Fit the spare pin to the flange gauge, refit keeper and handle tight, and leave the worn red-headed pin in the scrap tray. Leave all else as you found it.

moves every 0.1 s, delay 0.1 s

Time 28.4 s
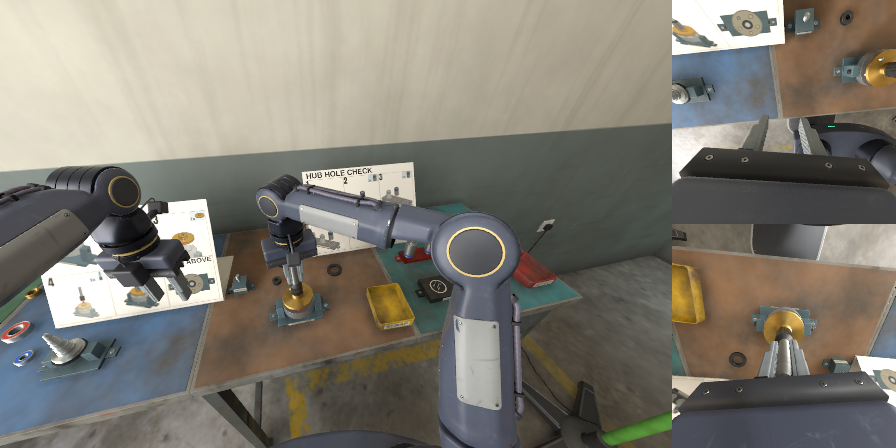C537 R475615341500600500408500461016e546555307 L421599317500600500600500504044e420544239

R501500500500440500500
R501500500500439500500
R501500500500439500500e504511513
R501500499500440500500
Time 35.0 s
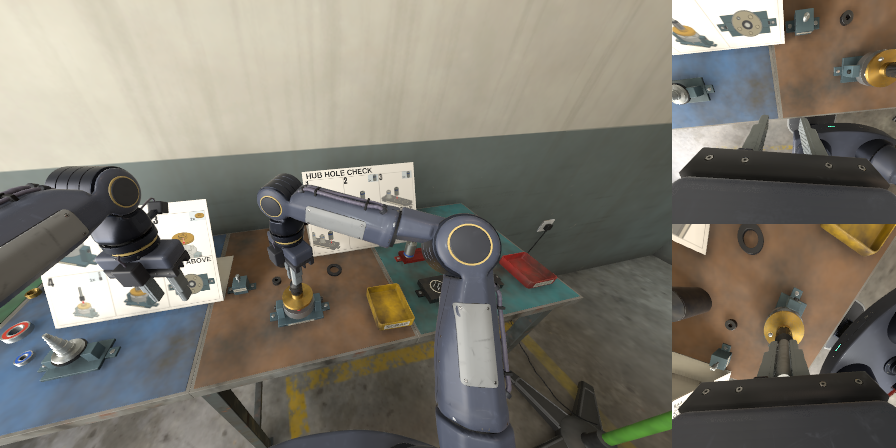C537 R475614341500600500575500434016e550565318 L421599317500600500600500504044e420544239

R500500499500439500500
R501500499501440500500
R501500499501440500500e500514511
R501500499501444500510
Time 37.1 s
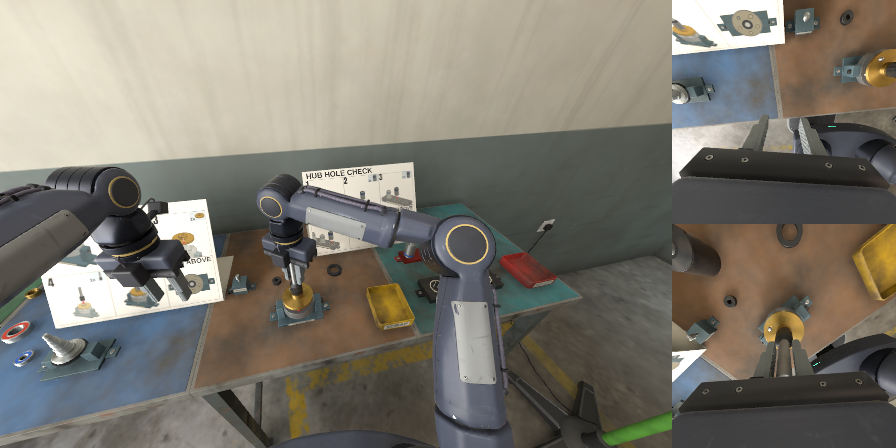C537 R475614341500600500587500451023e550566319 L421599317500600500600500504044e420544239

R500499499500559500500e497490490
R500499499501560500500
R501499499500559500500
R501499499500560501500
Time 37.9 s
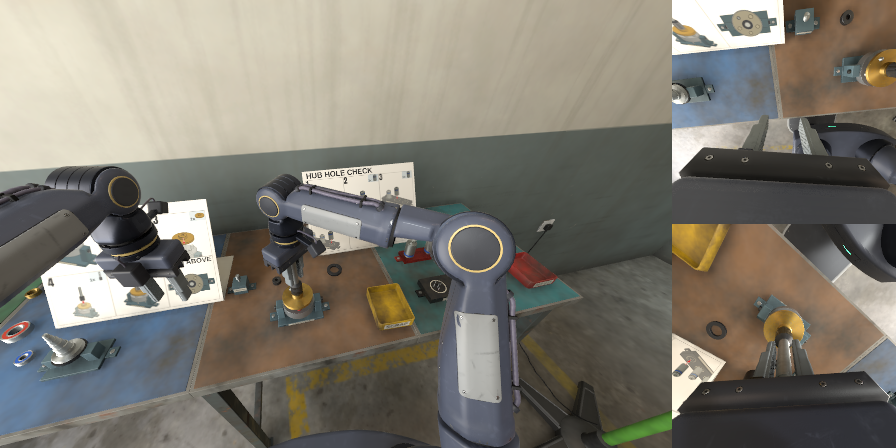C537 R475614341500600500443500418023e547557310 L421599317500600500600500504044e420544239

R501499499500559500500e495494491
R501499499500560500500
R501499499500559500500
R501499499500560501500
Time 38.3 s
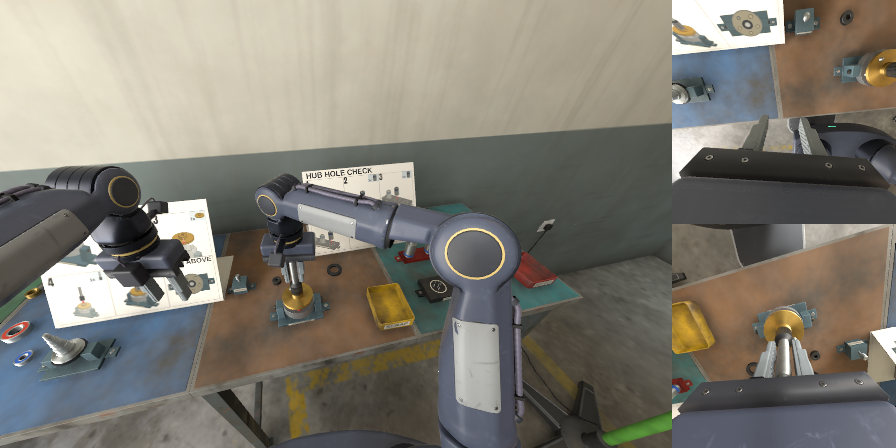C537 R475614342500600500400500503023e545554305 L421599317500600500600500504044e420544239

R501500499501559501500
R501500499500560500500e494495492
R500499499500560500500
R501499499500556500477
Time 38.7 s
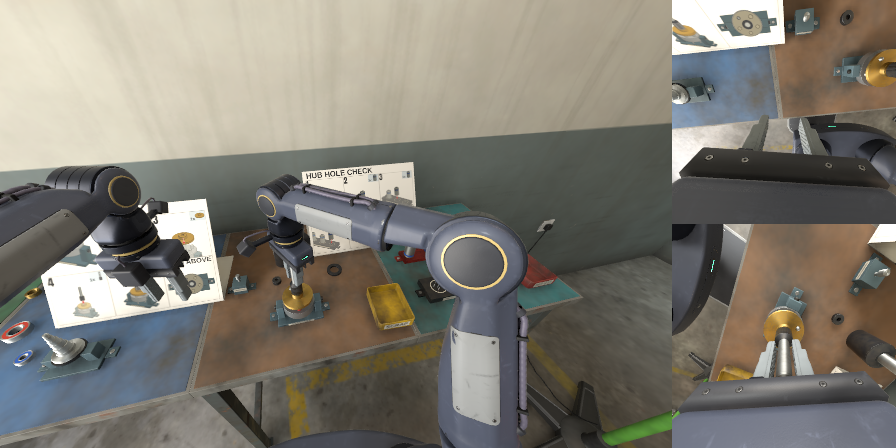C537 R475614341500600500440500580023e542551300 L421599317500600500600500504044e420544239

R501499498500535500500
R501499499500513500500
hold
R501499500501496500500
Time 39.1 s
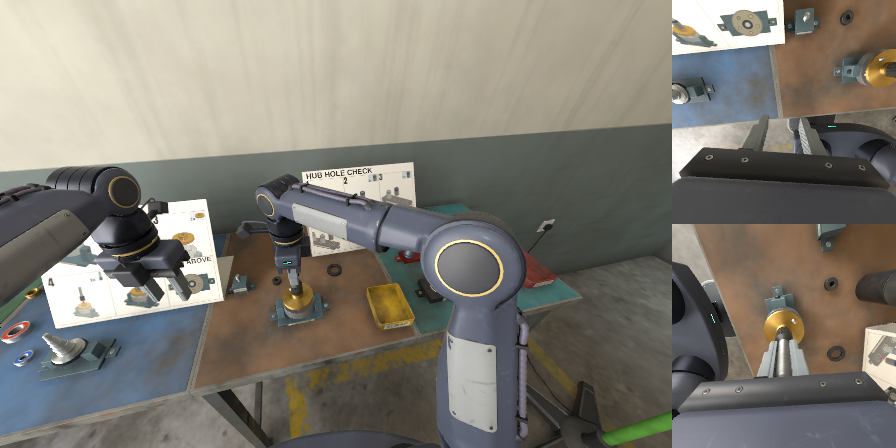C537 R475614341500600500489500599016e540549298 L421599317500600500600500504044e420544239

R501499500500475500500
R501499500500453500500
R501499500500442500500e508506512
R501499500500440500500
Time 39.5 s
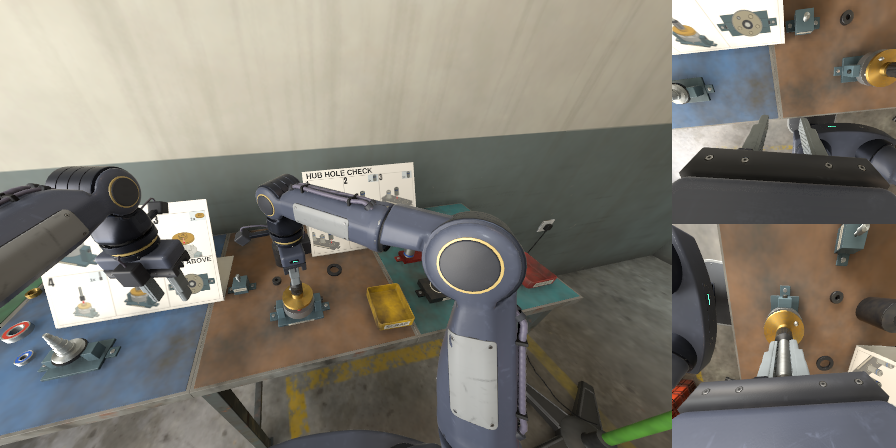C537 R475614341500600500455500589016e541550299 L421599317500600500600500504044e420544239

R501499500500440500500
R501499500500440500500
R501498500500440500500
R501498500500440500500e506509513
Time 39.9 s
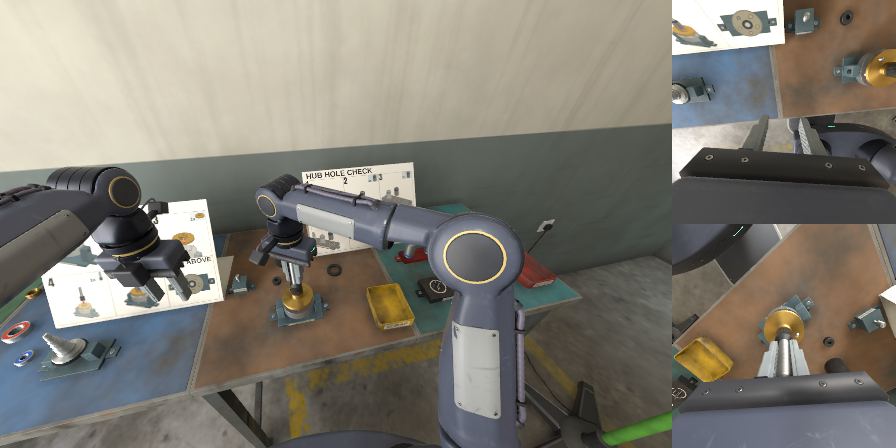C537 R475614341500600500402500522016e544553304 L421599317500600500600500504044e420544239

R501498500500439500500
R501498500500440500500
R500498500500440500500
R500498500500440500500e504511513
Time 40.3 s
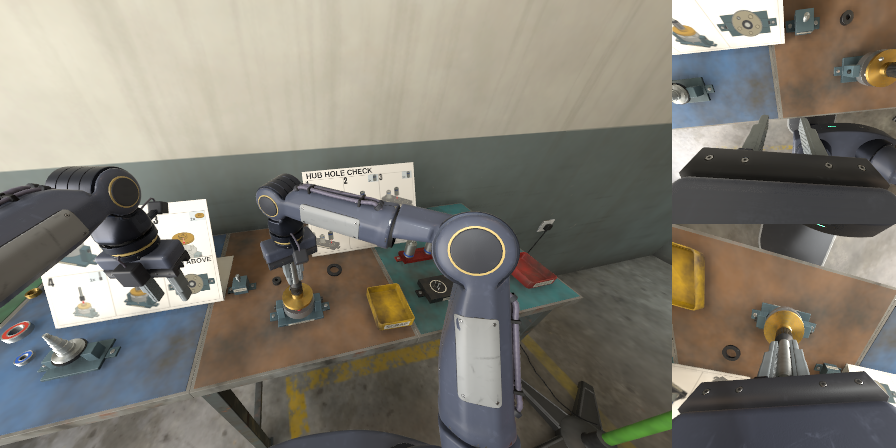C537 R475614341500600500421500438016e547556308 L421599317500600500600500504044e420544239

R500498500500440500500
R500497500500440500500
R500497500500439500500
R500497499500439500500e503512513
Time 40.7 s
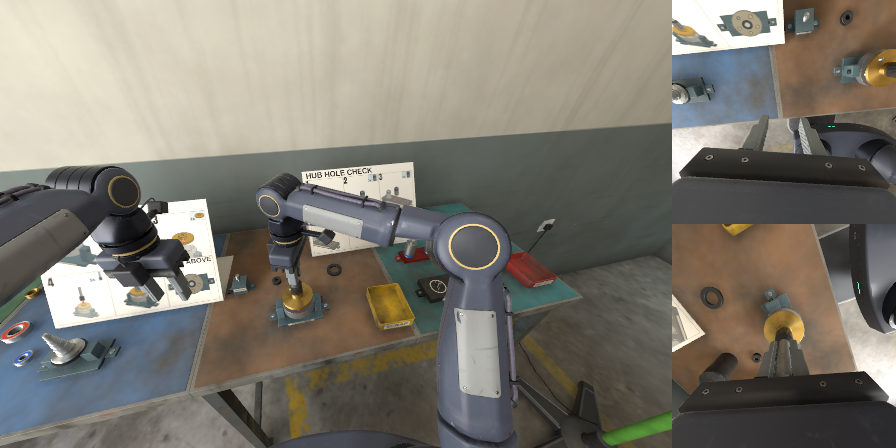C537 R475614341500600500497500400016e548560313 L421599317500600500600500504044e420544239

R500497499500440500500
R500497499500439500500
R500497499500440500500e501513512
R500497499500440500500
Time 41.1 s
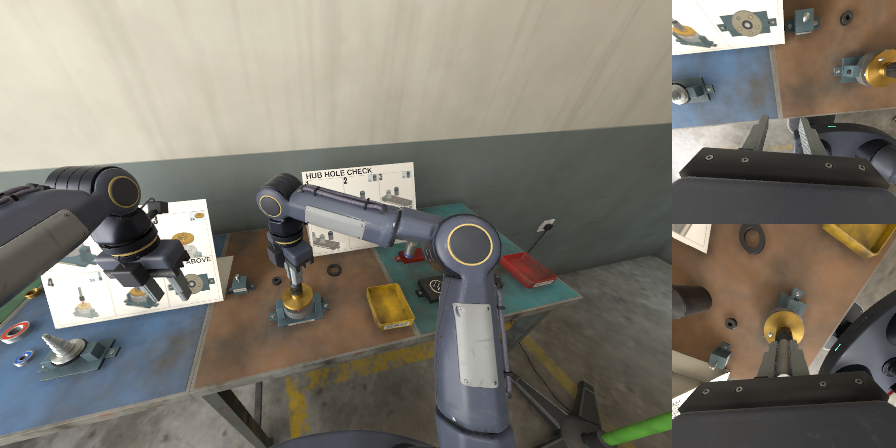C537 R475614341500600500576500435016e550565318 L421599317500600500600500504044e420544239

R500496499500441500500
R501496499500439500500e499513511
R501496499500439500500e499508506
R501499499500446500500e499503502
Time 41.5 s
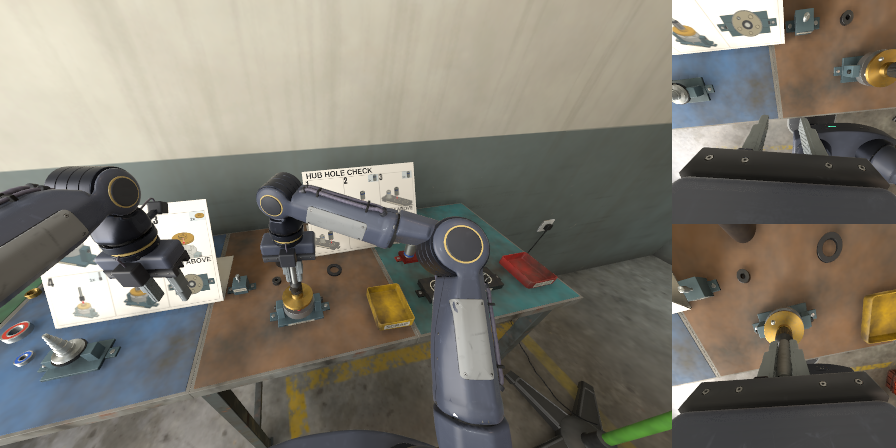C537 R475613341500600500598500520016e550570323 L421599317500600500600500504044e420544239

R501498499501465500500
R501498499500487500500
hold
hold
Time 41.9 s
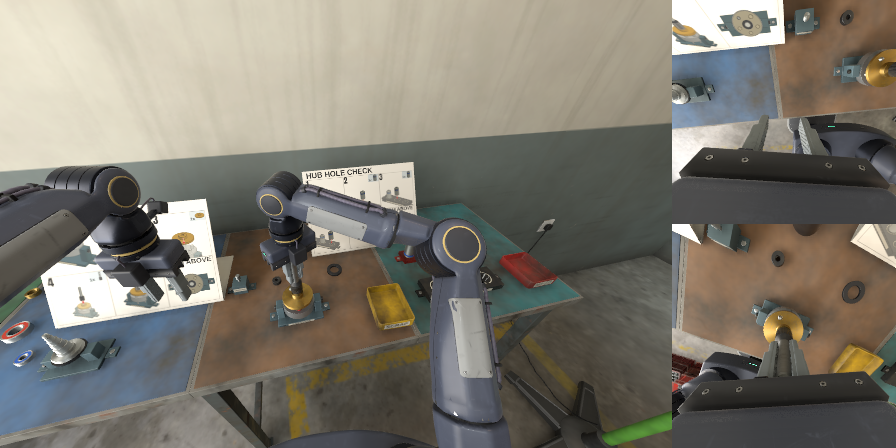C537 R475613341500600500575500566016e550571323 L421599317500600500600500504044e420544239

R500492499
R502485499 L503500500
R511480501 L512504504
R522479504501501500500 L524509509500499500500
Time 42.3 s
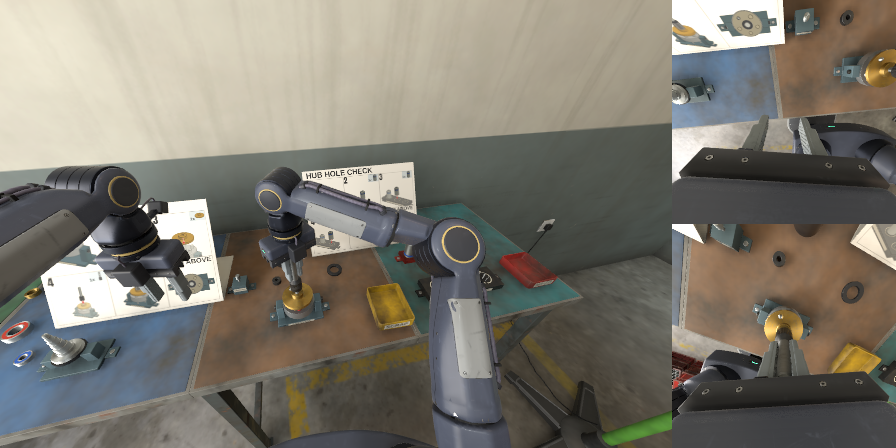C537 R476610341500600500575500566016e549570323 L421599317500600500600500504044e421544239

R537485508500505501500 L536513514500498500500
R548494510500509500500 L542515517500498500500
R554499511500512500500e543497489 L545516519501498500500
R553499511500514500500 L545517519501498500500
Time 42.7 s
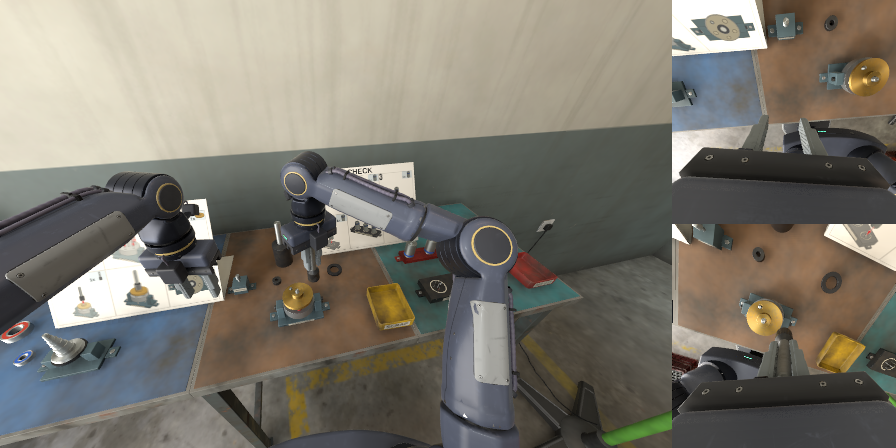C537 R487605344500600500578500563016e561567319 L432603322500600500600500505044e421543246

R551499510500515500500 L544516518500498500500
R552499511500516500500 L545516518500498500500
R553499511500515500500 L545515517500498500500
R552499511500515499500 L543514516501498499500
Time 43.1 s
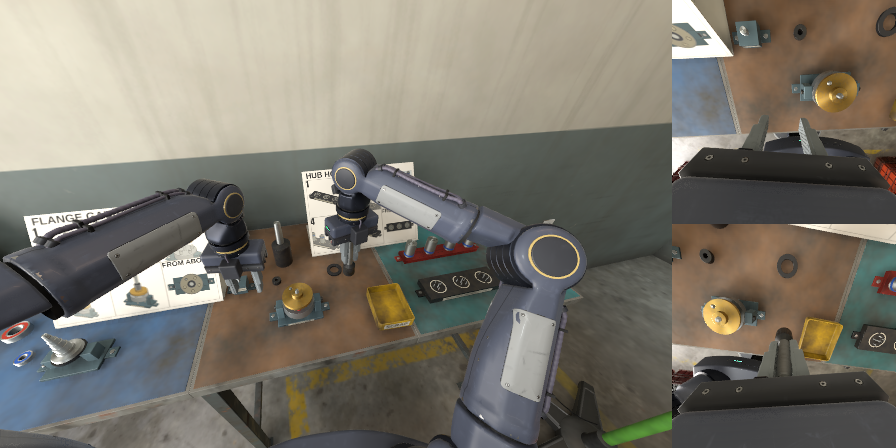C537 R512605350499600500591501542016e578565311 L453612332500600499600501509044e425543260

R551499510500515499500e525498481 L539511514501498499500
R551499510500515500500 L534509512500498500500
R551499511500515500500 L527507510500498500500
R551499511500515499500 L519505507
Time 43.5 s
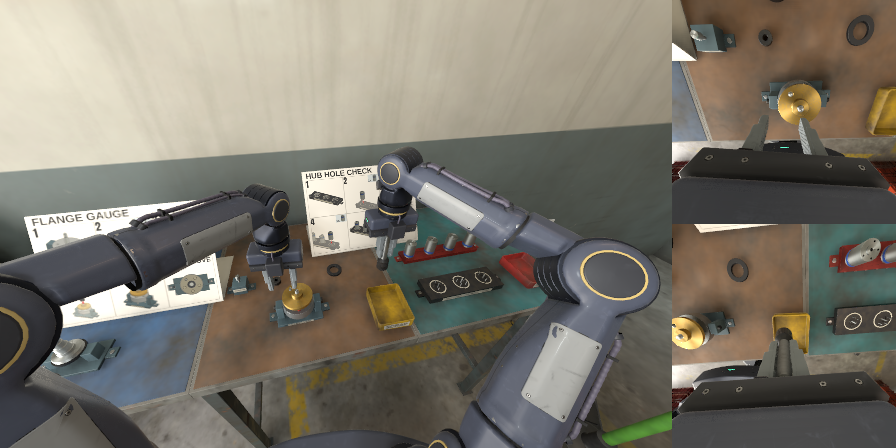C537 R531605355500600500597500524016e589564302 L468617338500600500599500511044e432544272

R550499511500515499500 L510502503501499499500
R551499511500515500500
R551499510501515500500e512504490
R549499510501515499500
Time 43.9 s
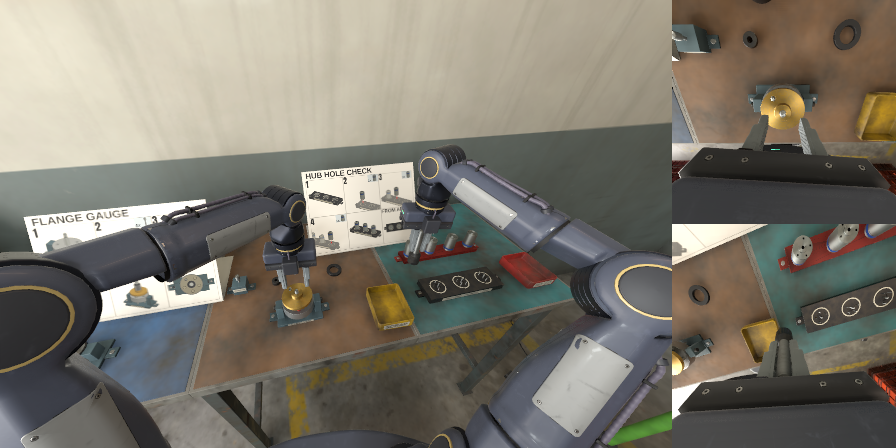C537 R556606361499600500600501498016e595563294 L475619341500600500599500514044e435545275

R544500509500515499500
R539499508500515500500
R530499506500510500500
R522499504
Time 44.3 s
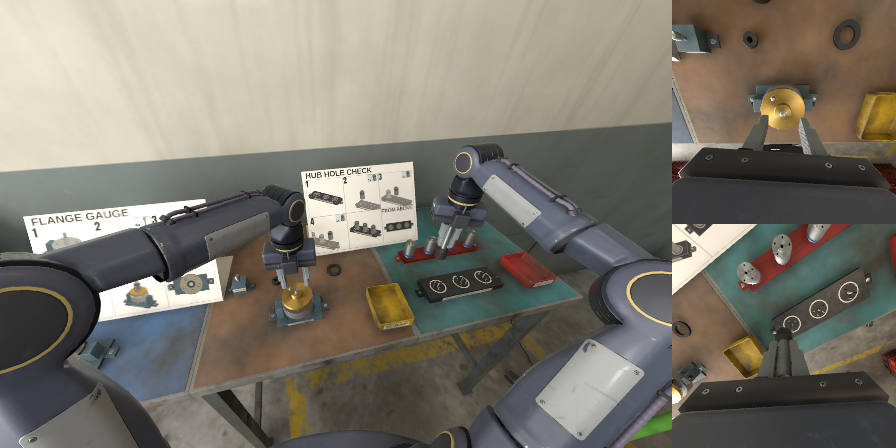C537 R576606366499600500597501476016e599564292 L475619341500600500599500514044e434545275

R512499502500501499500
R503498500
hold
hold
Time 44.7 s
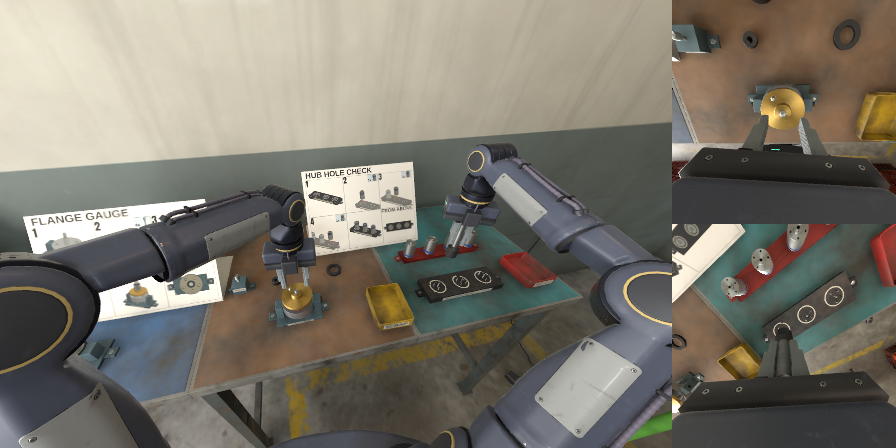C537 R582606367500600500596500472016e599565293 L475619341500600500599500514044e434545275

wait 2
R498498499 L498500499
R497498499 L497500499
R497498498
hold
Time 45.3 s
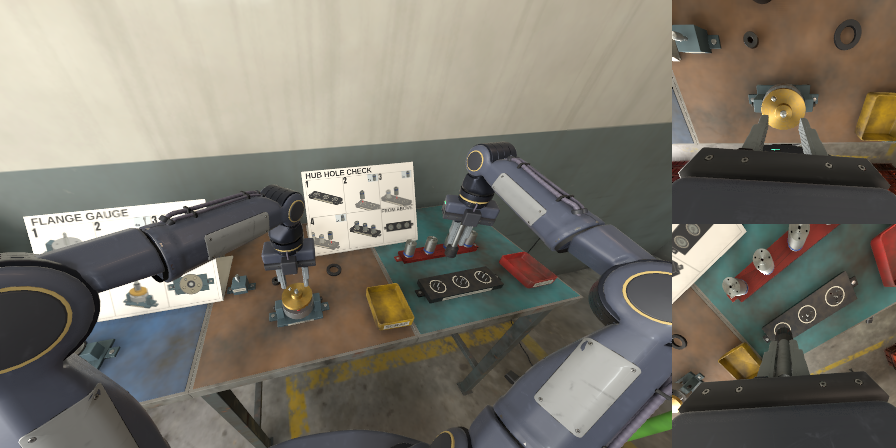C537 R582606367500600500596500472016e599565293 L475619341500600500599500513044e434545275

hold
R499498499 L499507499
L499516499
L499520499
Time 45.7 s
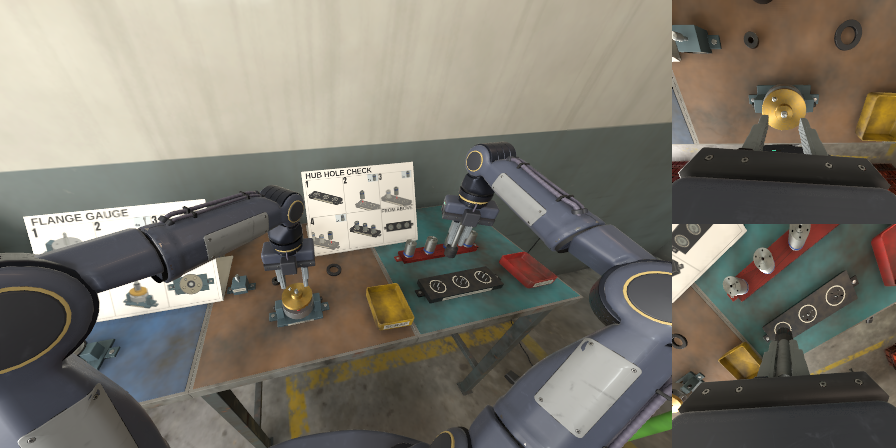C537 R581606367500600500596500472016e599565293 L475620341500600500599500513044e434545275

L500517499
L500513499
L499509499
L499505499
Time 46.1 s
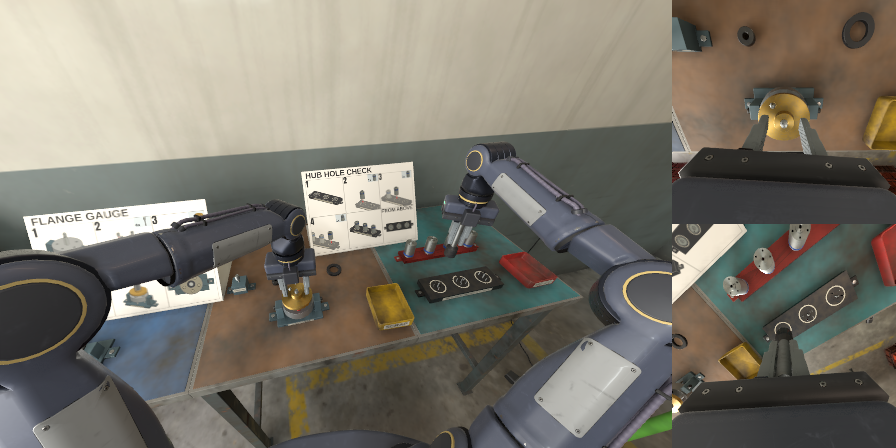C537 R581606367500600500596500472016e599565293 L475628341500600500599500514044e435546277

hold
L499500499
L499500498500500500460
L499499498500500500460
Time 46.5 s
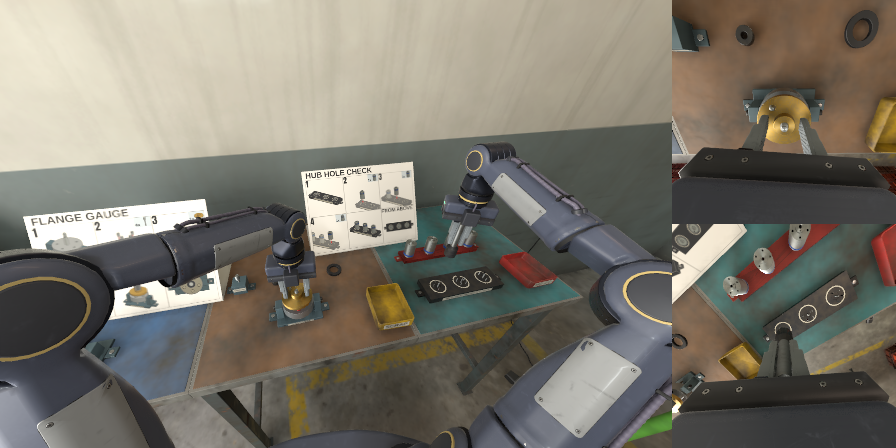C537 R581606367500600500596500472016e599565293 L475629341500600500599500513044e435546278

L499499499500500500460
hold
L500500499500500500468
hold
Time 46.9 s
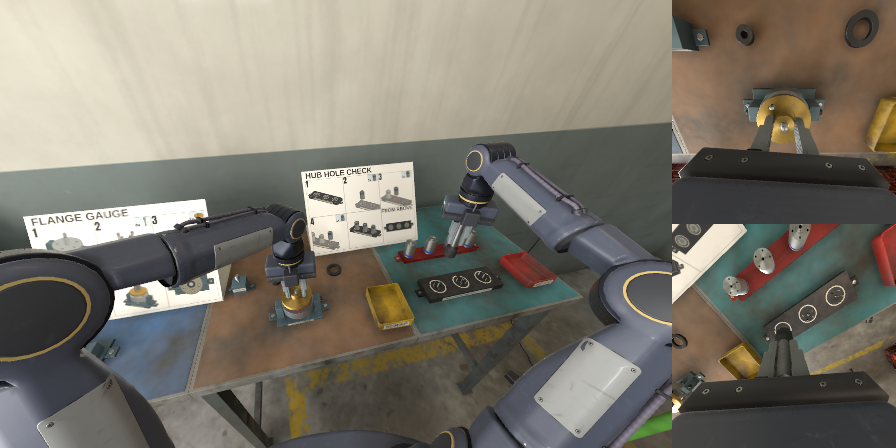C537 R581606367500600500596500472016e599565293 L475629341500600500599500514030e435546278

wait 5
L499494499
L499487499
L499479499
L498474498
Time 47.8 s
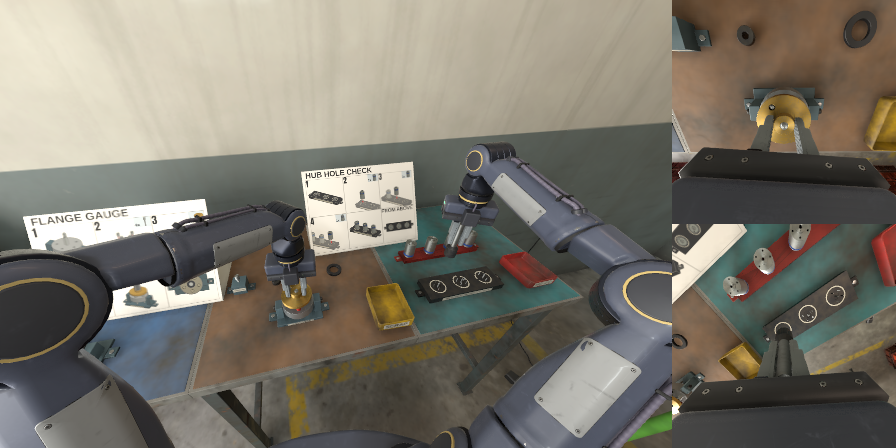C537 R581606367500600500596500472016e599565293 L475627341500600500599500514029e435546277

L491473496
L482477492
L468488486
L456498481
